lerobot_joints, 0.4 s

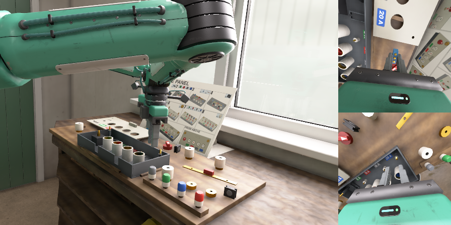R joints 106 41 -116 107 -82 73 -94, 562 -199 879, 0 0 -100, -42 -91 0, 25. L joints 95 4 -105 62 -79 80 -31, 693 -34 876, 0 0 -100, 100 4 0, 13. Torso joints 557. Base. Camera 40 -778 1145, 69 69 -21, 71 -70 8
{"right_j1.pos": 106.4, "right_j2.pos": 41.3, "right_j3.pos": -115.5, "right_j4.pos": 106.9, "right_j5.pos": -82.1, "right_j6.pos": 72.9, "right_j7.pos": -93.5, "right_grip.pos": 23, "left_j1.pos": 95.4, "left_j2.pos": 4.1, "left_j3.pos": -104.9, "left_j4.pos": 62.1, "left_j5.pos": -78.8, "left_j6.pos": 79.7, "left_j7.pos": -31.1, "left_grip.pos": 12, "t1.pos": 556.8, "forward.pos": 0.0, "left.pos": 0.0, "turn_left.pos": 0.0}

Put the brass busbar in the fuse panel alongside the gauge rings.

{"right_j1.pos": 106.8, "right_j2.pos": 46.6, "right_j3.pos": -117.7, "right_j4.pos": 95.3, "right_j5.pos": -79.9, "right_j6.pos": 73.6, "right_j7.pos": -77.2, "right_grip.pos": 22, "left_j1.pos": 96.6, "left_j2.pos": 14.0, "left_j3.pos": -103.5, "left_j4.pos": 81.7, "left_j5.pos": -82.0, "left_j6.pos": 79.0, "left_j7.pos": -66.3, "left_grip.pos": 0, "t1.pos": 556.1, "forward.pos": 0.0, "left.pos": 0.0, "turn_left.pos": 0.0}
